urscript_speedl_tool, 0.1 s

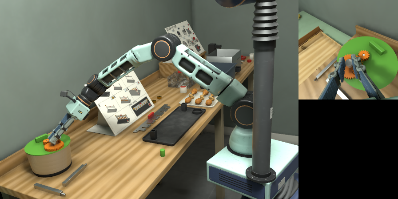R -445 556 1183, -69 65 -32, -43 0 91, 20. Base. Camera 714, -3 34 94, 100 9 0

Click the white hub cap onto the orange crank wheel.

speedl(in_tool([-0.019, 0.000, 0.016, 0.00, 0.00, 0.00]), a=5)
rq_move(255)
set_base([0.000, 0.000, 0.00])
